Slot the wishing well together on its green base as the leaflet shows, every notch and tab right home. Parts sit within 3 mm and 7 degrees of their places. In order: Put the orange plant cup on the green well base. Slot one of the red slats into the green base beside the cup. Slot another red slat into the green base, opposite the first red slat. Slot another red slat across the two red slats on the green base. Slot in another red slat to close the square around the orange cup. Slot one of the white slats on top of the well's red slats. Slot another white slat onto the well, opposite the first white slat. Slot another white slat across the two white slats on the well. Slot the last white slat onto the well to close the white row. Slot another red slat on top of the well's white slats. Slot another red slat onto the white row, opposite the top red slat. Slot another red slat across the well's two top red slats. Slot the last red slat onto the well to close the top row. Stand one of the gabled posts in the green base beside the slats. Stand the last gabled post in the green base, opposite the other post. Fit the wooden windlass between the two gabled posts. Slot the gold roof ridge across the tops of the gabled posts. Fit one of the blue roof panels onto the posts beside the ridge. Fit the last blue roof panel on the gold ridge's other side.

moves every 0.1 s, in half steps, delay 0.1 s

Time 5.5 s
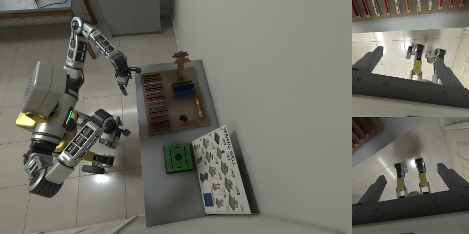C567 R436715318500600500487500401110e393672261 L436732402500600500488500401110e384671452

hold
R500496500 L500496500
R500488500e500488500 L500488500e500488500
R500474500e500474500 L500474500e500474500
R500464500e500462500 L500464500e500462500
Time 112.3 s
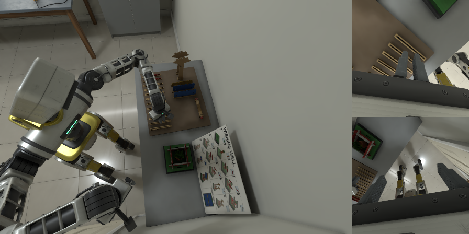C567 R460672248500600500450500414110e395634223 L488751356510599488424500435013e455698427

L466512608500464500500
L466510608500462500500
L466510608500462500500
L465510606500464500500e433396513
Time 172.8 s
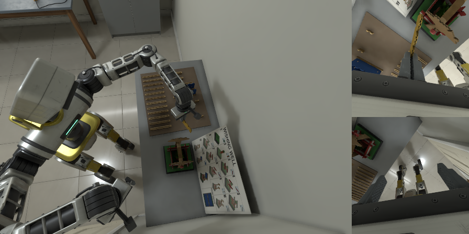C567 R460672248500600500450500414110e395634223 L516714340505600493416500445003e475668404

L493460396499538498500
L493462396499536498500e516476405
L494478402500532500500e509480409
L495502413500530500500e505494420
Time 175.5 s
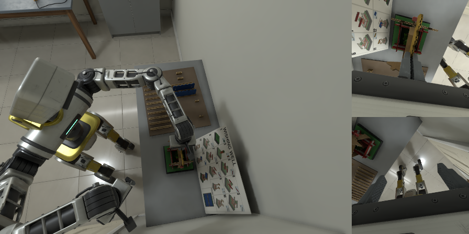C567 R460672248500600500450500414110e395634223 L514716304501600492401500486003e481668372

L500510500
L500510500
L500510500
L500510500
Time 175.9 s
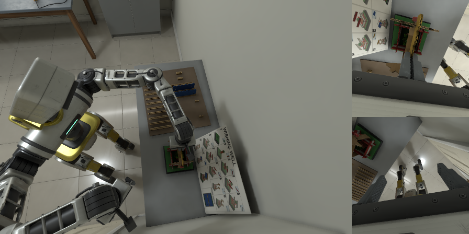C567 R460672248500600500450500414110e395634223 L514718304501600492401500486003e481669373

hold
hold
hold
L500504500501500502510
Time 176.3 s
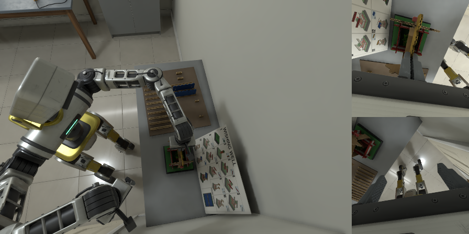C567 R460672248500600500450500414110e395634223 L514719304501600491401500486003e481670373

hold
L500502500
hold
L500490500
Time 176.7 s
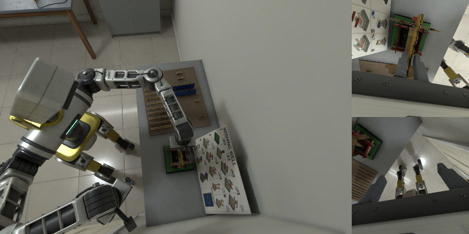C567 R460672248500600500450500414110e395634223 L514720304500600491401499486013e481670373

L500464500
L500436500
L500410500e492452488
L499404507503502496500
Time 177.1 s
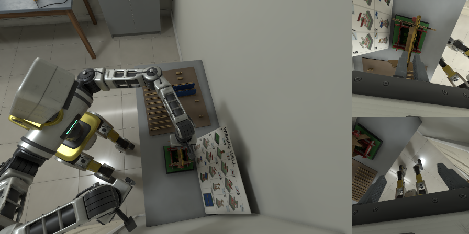C567 R460672248500600500450500414110e395634223 L514710304500600491401499485013e481667372

L494426529512510492500
L489464555519516488500
L487508569523520484500
L485538574525522483500
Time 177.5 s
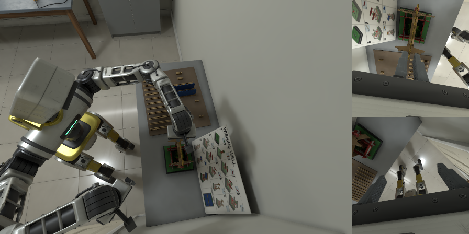C567 R460672248500600500450500414110e395634223 L513697312507600500400507494013e479658374

L485550574525524483500
L488552575525524483500e494508556
L487552573527524482500
L487548573527524482500
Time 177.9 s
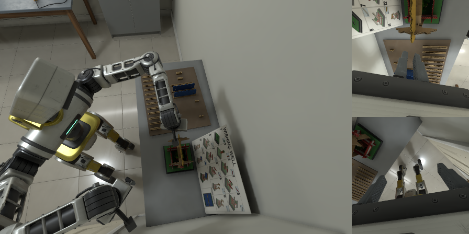C567 R460672248500600500450500414110e395634223 L510708328522596516403520514013e478660386

L487548573525522483500
L487548573525522483500
L486550571527524482500
L486548571527524482500
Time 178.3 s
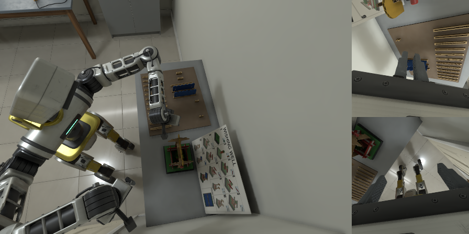C567 R460672248500600500450500414110e395634223 L507718344538588529411528535013e476664398

L486548571525522483500
L486546571525522483500
L486548571525522483500e481518538
L487548569525522483500
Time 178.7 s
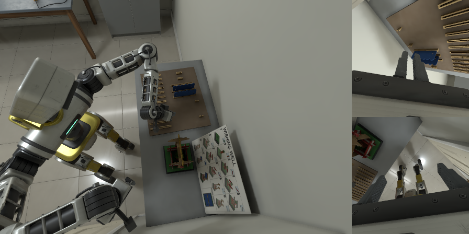C567 R460672248500600500450500414110e395634223 L504729359555575536422530555013e473668407

L487546569526524480500
L485546570527524482500
L486546567525524483500e468548549
L486546567524522481500e454558556
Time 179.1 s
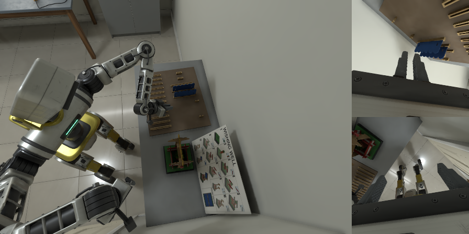C567 R460672248500600500450500414110e395634223 L501739374570560538437527573013e468674416

L484546568524522481500e450552556
L486544567526524480500e445544552
L488544566526524480500e445534547
L486544567526524480500e451524537
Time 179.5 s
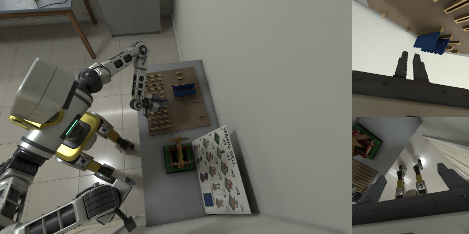C567 R460672248500600500450500414110e395634223 L498749388584542535454519587013e458685428

L485544565524524481500e457518530
L491544563525524483500e468516520
L509546564525522483500e480518510
L529544559520518486500
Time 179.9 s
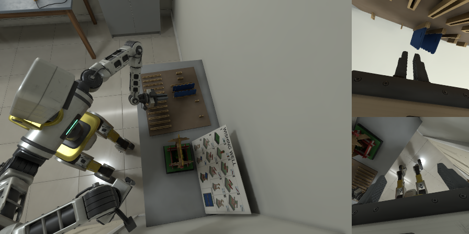C567 R460672248500600500450500414110e395634223 L496759402593525526472506596013e449689434

L542532540512512492500
L541516520
L526506507
hold
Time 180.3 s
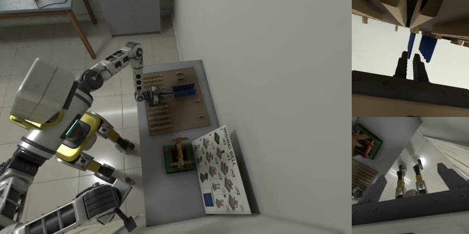C567 R460672248500600500450500414110e395634223 L504764410596518520479500598013e448692434

L500500500500500500500
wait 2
L510504502500500500507
L522508505
L528508506
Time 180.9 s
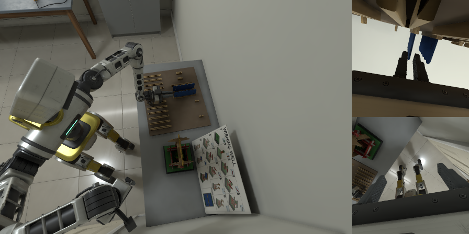C567 R460672248500600500450500414110e395634223 L505765410596518520479500598015e448692434

L523506506
L513502505
hold
hold
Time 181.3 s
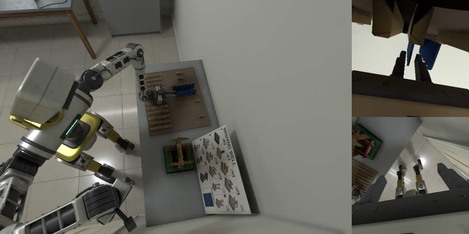C567 R460672248500600500450500414110e395634223 L509766412596518520479500598020e449693433

L500500500
L500500500500500500480
hold
hold
hold
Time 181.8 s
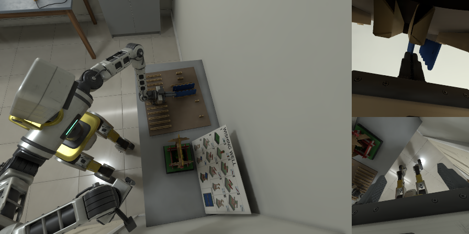C567 R460672248500600500450500414110e395634223 L509766412596518520479500598003e449693433

L500496500
L500472500
L499442498
L498414492504502496500
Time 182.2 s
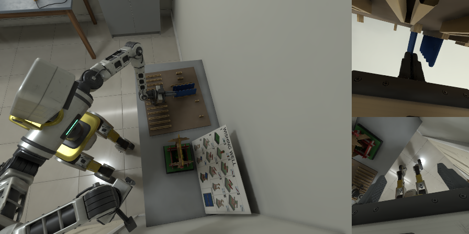C567 R460672248500600500450500414110e395634223 L509762412596518520479500598003e448691434

L497402481512506492500
L497416468520510486500
L496440455526514480500
L493460450530514479500
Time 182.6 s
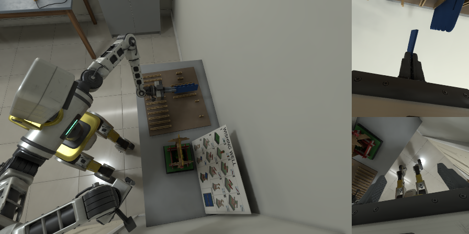C567 R460672248500600500450500414110e395634223 L509744406598509517484491598003e440683440

L493472450531514478500
L493478450531514478500
L492480448530514479500
L492480448530514479500
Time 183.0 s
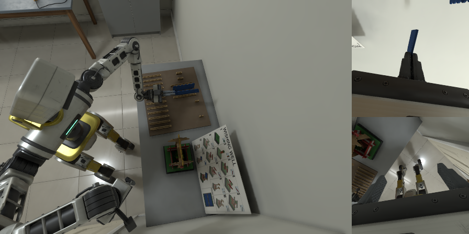C567 R460672248500600500450500414110e395634223 L507738395599490506491471595003e444686437

L490480449530514479500
L490480449530514479500
L492478448530514479500
L492480448530516479500
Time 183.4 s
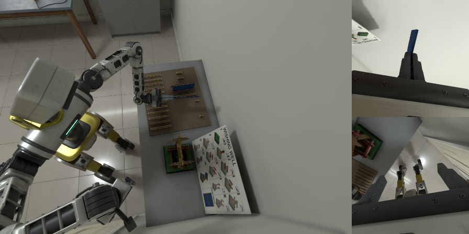C567 R460672248500600500450500414110e395634223 L505733384597475492494451587003e448691434

L490480447530516479500
L490480447530514479500
L490480447530514479500
L490482447530514479500
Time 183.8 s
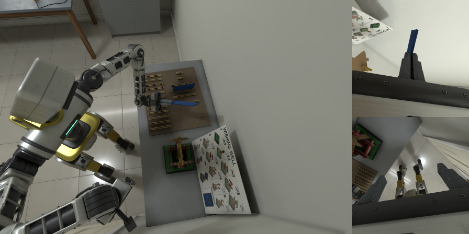C567 R460672248500600500450500414110e395634223 L503729373590464475494434575003e451693432

L490482447530514479500
L490482447530514479500
L488482448530516479500
L488484448530516479500
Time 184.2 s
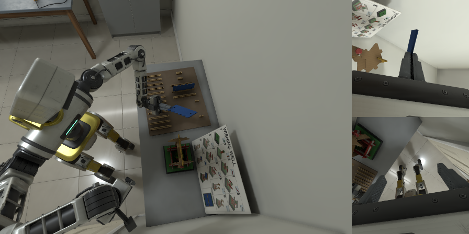C567 R460672248500600500450500414110e395634223 L501725362580458458489420559003e452693431

L488484448530514479500
L488484448530514479500
L488486448531514480500e506484499
L488486448531514480500e507486496
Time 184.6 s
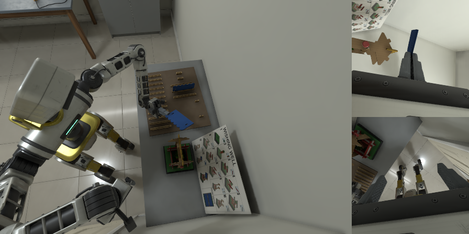C567 R460672248500600500450500414110e395634223 L498722350568458440481411542003e452692431

L487486446530514479500
L488488448530514479500
L489488450531514480500
L489486450531514480500
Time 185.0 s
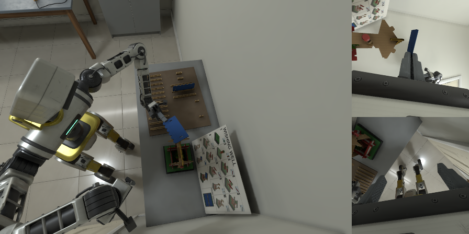C567 R460672248500600500450500414110e395634223 L496719339555463425470407524003e454689431

L486486449530516479500
L487490451530516479500
L490490452530514479500
L491494451530514479500
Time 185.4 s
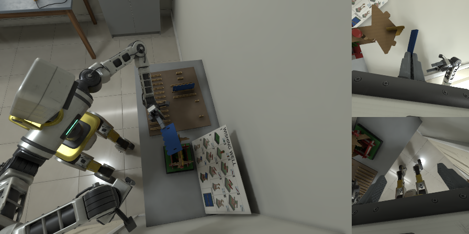C567 R460672248500600500450500414110e395634223 L493716328541474413458410507003e454687431

L497502453531514480500
L508518462525512483500
L519532475518508487500
L522536487512504492500
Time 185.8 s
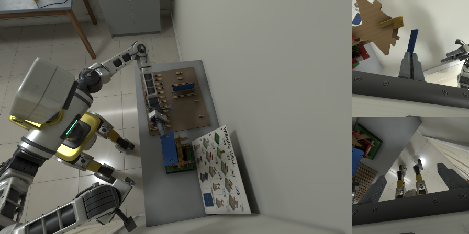C567 R460672248500600500450500414110e395634223 L494718319530487405445416494003e456686429

L521532497
L512520501
hold
hold
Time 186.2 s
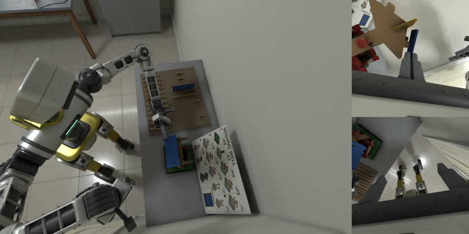C567 R460672248500600500450500414110e395634223 L497724318529490405443418492003e460688425

hold
L501500502
L504500503
L504502503
L503502501
L503504501
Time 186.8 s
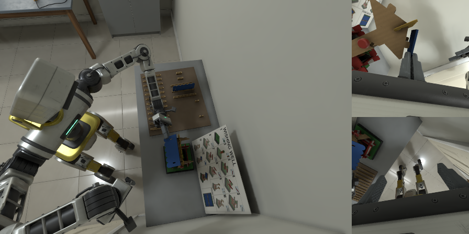C567 R460672248500600500450500414110e395634223 L498724319529490405444418492003e460688425

L505506502
L505510502
L507510501
L507510501
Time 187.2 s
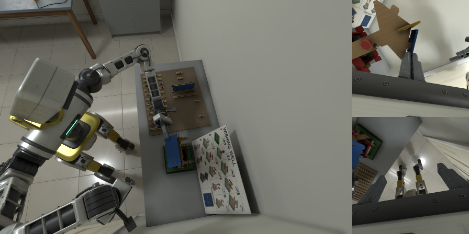C567 R460672248500600500450500414110e395634223 L498725319529490405444418492003e460688425

L504508500
L503506501
hold
hold
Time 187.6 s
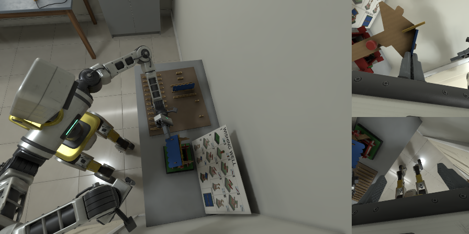C567 R460672248500600500450500414110e395634223 L500727319529490405444418492003e461689424

hold
L502502499500500500513
hold
L500500500
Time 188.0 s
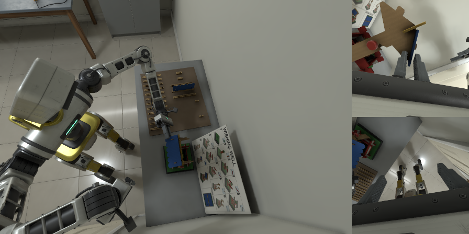C567 R460672248500600500450500414110e395634223 L500727319529490405444418492016e461689424

hold
L495500516
L487504542
L482508567494498505500
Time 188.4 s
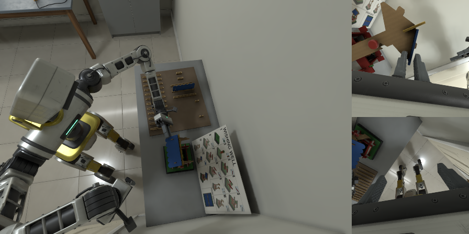C567 R460672248500600500450500414110e395634223 L499727321529490405444418492016e460688424

L478512582484494512500
L480514581475490517500
L485514570471486519500e486502512
L490512556470486521500
